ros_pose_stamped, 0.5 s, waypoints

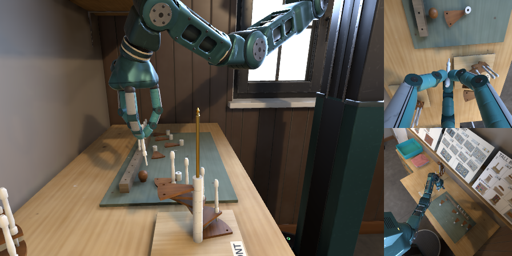R 569 318 195, -5 3 -100, -83 55 6, 2, tips 0 -10 152, 8 4 152, -7 4 152. Base. Camera 473 779 337, -3 -96 -28, -100 3 -1
pose: {position: {x: 0.5686, y: 0.3185, z: 0.1948}, orientation: {x: 0.474, y: -0.880, z: -0.024, w: 0.016}}
gripper: {position: 0.0017}
thumb: {thumb_x: 0.0000, thumb_y: -0.0101, thumb_z: 0.1517}
index: {index_x: 0.0076, index_y: 0.0044, index_z: 0.1520}
middle: {middle_x: -0.0075, middle_y: 0.0043, middle_z: 0.1522}
base: {forward: 0.0000, left: 0.0000, turn_left: 0.000}

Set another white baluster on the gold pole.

pose: {position: {x: 0.5190, y: 0.4187, z: 0.2210}, orientation: {x: 0.479, y: -0.877, z: -0.021, w: -0.011}}
gripper: {position: 0.0001}
thumb: {thumb_x: 0.0000, thumb_y: -0.0045, thumb_z: 0.1489}
index: {index_x: 0.0015, index_y: -0.0007, index_z: 0.1486}
middle: {middle_x: -0.0004, middle_y: -0.0007, middle_z: 0.1482}
